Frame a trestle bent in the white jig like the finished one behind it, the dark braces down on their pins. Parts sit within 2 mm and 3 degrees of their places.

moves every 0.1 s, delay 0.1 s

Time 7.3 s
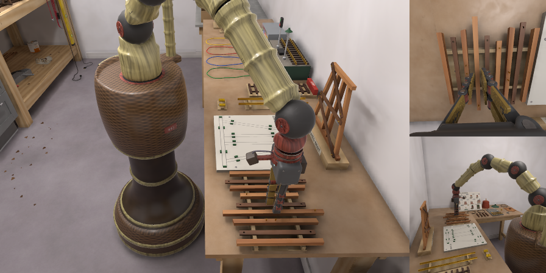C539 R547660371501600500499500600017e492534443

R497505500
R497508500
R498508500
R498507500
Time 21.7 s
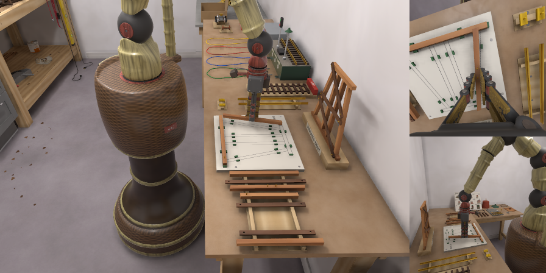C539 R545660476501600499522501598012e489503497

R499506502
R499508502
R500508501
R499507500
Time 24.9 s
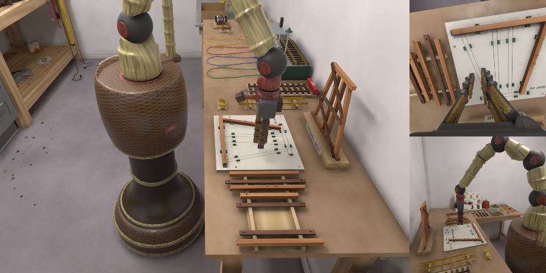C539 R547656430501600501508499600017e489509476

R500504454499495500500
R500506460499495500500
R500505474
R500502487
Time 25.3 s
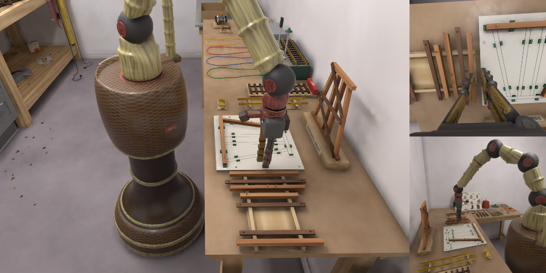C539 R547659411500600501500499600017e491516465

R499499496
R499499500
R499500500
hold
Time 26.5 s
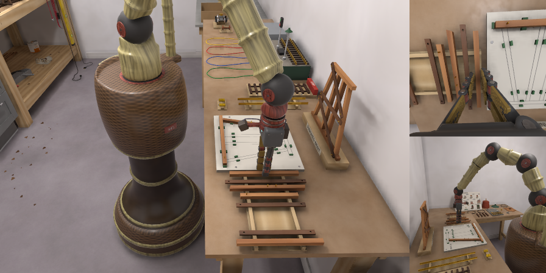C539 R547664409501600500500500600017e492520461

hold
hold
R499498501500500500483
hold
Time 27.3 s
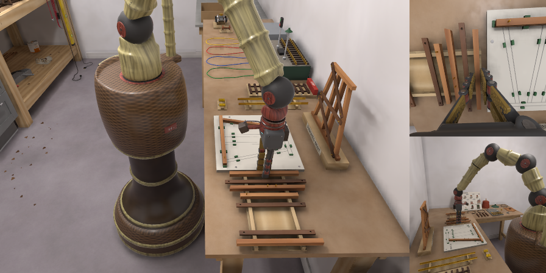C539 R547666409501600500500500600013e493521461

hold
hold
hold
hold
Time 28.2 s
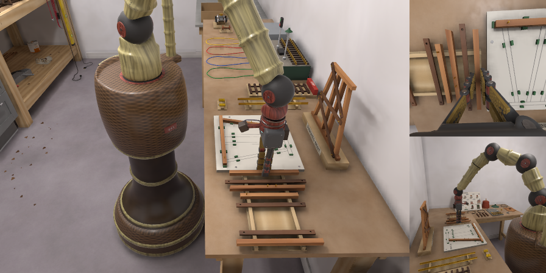C539 R547664409501600500500500600012e493520461

R498475514
R498482529
R497493544
R496499553500499500500
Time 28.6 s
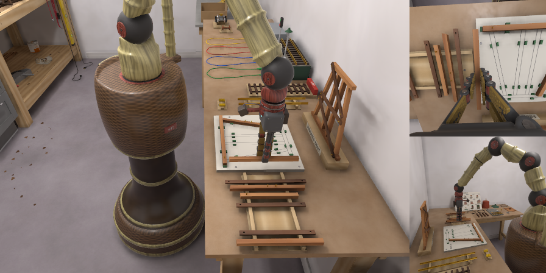C539 R546656418501600499500501600012e490513468

R497499555
R497499556
R496501555
R496504552502499500500
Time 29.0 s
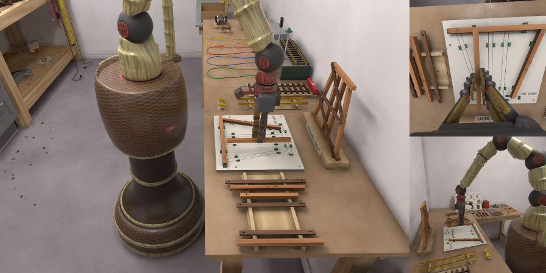C539 R546656442501600498499502600012e489507480

R497507546
R498506532
R498503517
R499501506
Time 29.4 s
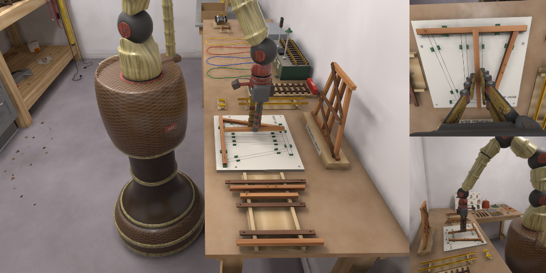C539 R545659459501600500498501600012e489505489

hold
hold
hold
hold
R499502501500501500500
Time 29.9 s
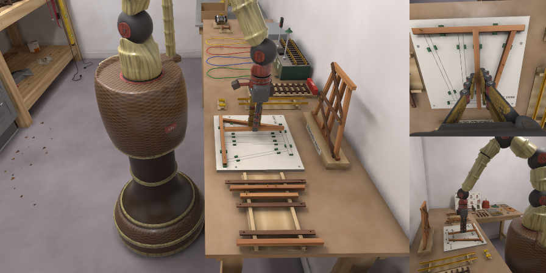C539 R545660460501600500498500600012e490505489

R500507502
R500509501500501500500
R499509500
R497508500
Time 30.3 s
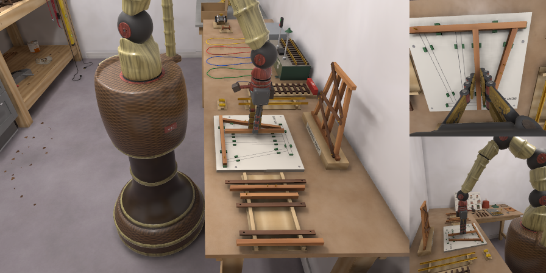C539 R546663461500600500500500600012e491507488

R497506500
R498503500
R498501500
hold
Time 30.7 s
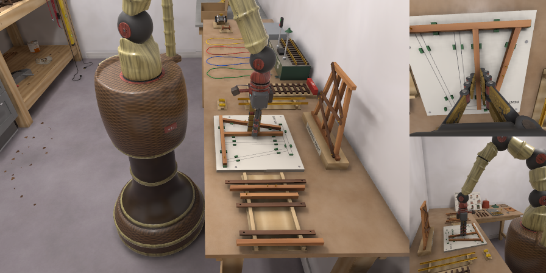C539 R545666460501600500500500600012e493509487

R498499501
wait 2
R499498500500500500510
R499498500500500500505
hold
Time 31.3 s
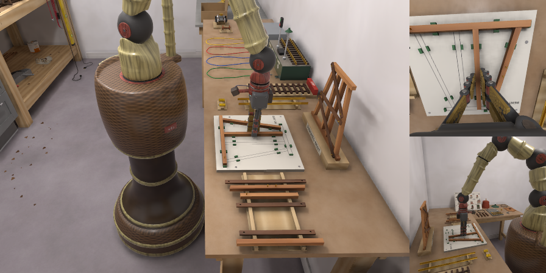C539 R545666461500600500500500600012e493509488

hold
hold
hold
hold
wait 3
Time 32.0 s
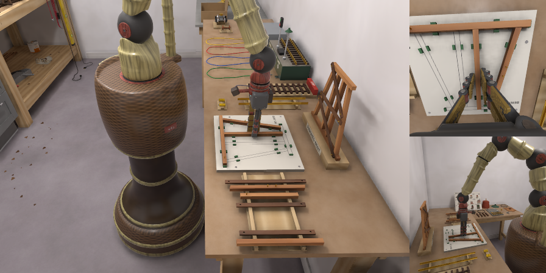C539 R545666461500600500500500600017e493509488

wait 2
R498492500
R498484499
R499476494
R499474486
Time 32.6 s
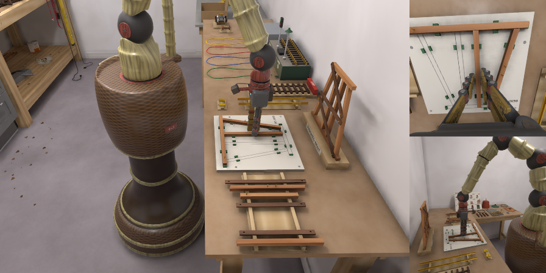C539 R545663460501600500500500600017e491507488

R500482470
R501492456
R501499448
R501499445
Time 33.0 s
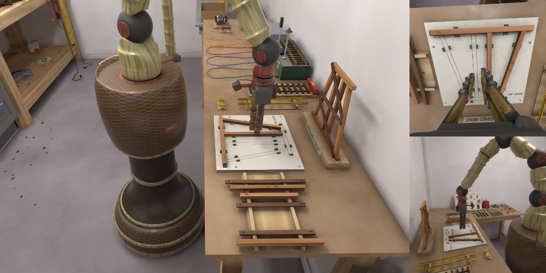C539 R545656448501600500500500600017e488506484

R500498445
R500497446
R500497445
R500498445
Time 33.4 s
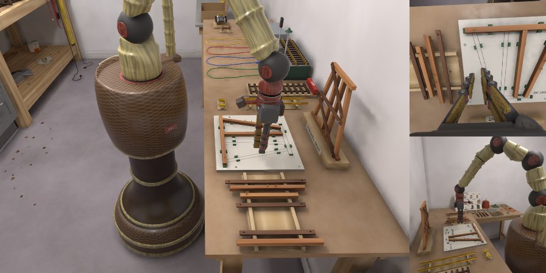C539 R546656424500600501500499600017e489511471

R501499445
R501499445
R501498445
R500498445
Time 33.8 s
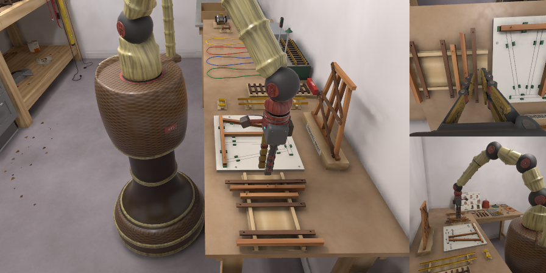C539 R547656400500600501500499600017e490519459

R500498445
R500498445
R501500445
R501502446
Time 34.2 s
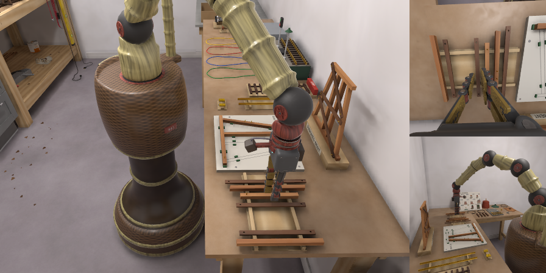C539 R547656375500600501499499600017e491530446

R501504450
R501506456
R500505470
R499503485
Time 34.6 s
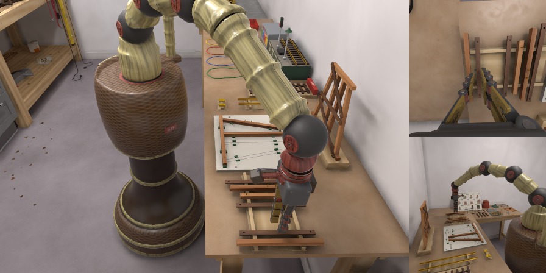C539 R547659353500600501499499600017e492547433

R499499496
R499498501
R500499502
hold
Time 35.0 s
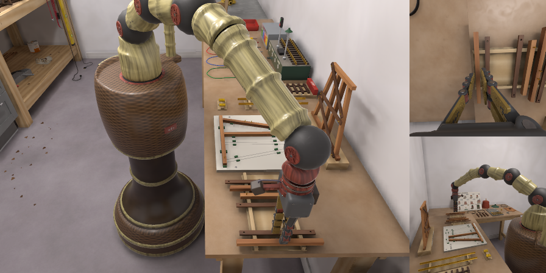C539 R547660349501600500500500600017e492551431

hold
hold
hold
hold
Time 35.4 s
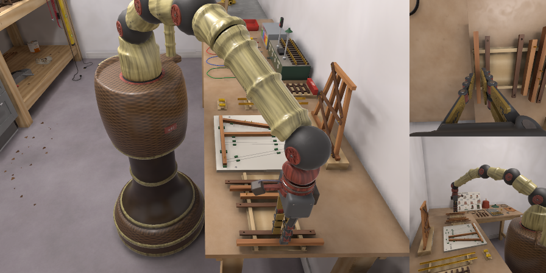C539 R547660349501600500500500600017e492551431

R499498502
hold
hold
R499498502
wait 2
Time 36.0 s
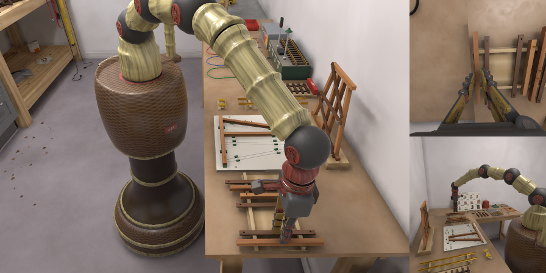C539 R547660349501600500500500600017e492551431

R499502501
R498506500
R497508500
R498508500
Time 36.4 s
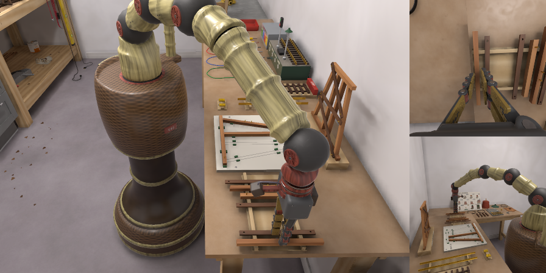C539 R547662349500600500500500600017e492552431

R499507501499500499500
R499505501
R499501502
hold
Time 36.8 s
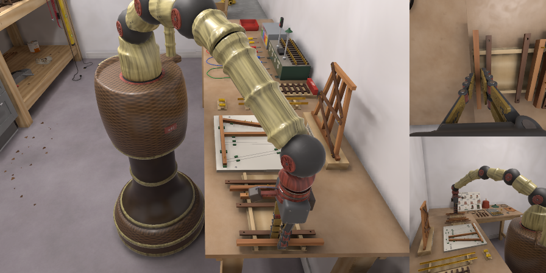C539 R547666349501600500500500600017e492553431

hold
R499498501500500500483
hold
hold
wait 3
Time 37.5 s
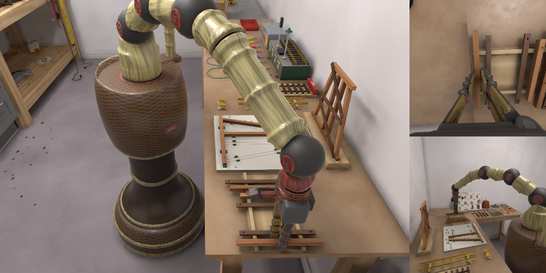C539 R547666349501600500500500600015e492553431

hold
hold
hold
hold
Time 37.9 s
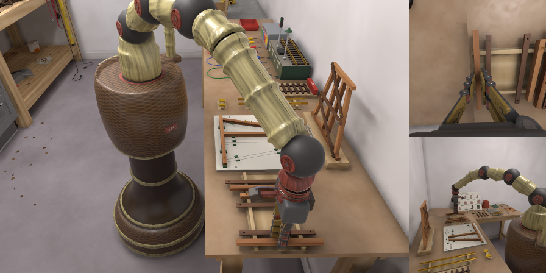C539 R547666349501600500500500600012e492553431

R500491501
R499483502
R499475507
R498474515
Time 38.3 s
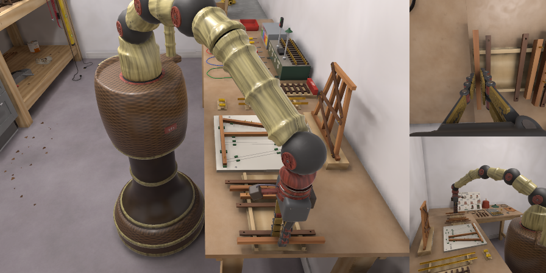C539 R547663349501600500500500600012e492551431

R499482530
R498493544
R498498554
R498498556
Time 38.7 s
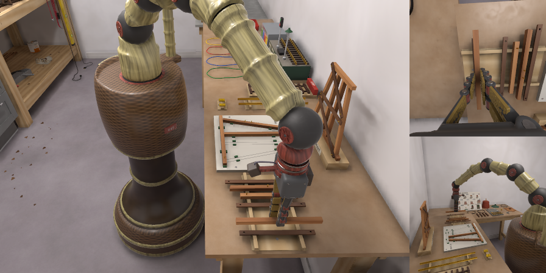C539 R547656361501600499500501600012e491538439

R498498557
R497499556
R498498556
R498498557502501500500
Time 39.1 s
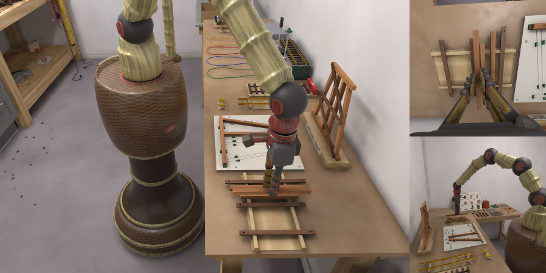C539 R546656385501600499500501600012e490524452

R497498557
R497499556
R497499556
R497498556
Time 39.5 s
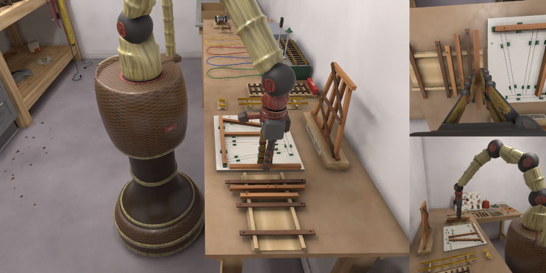C539 R546656410501600499501501600012e489515465

R497499555
R497501555501501500500
R498504552
R498507546
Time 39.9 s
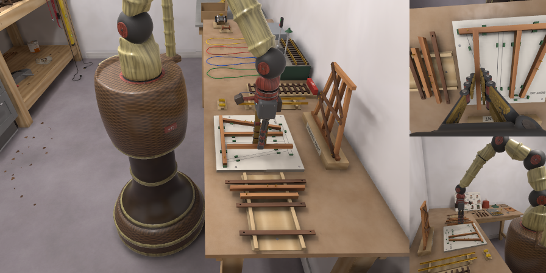C539 R545657434501600499501501600012e488508477

R498505531
R498503516
R499501505
hold
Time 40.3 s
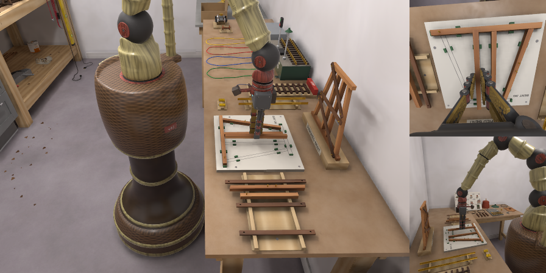C539 R545659449501600500501500600012e489507484

hold
R499498500
hold
hold
hold
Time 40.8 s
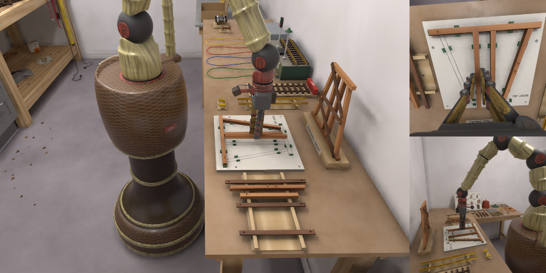C539 R545660449501600500501500600012e489507484

hold
R499499498
hold
hold
R498498500
